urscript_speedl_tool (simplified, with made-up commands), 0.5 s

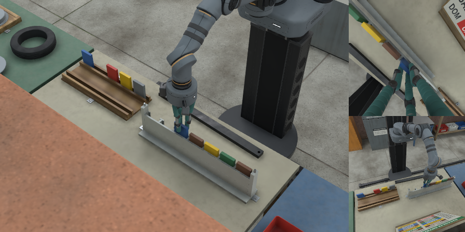R 4 1315 1199, 0 100 -1, -65 -1 -76, 19. Base. Camera 2254, -1 73 69, 100 2 0

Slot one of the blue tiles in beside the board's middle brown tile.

speedl(in_tool([-0.001, -0.001, 0.030, 0.00, 0.00, 0.00]), a=5)
rq_move(228)
set_base([0.000, 0.000, 0.000])
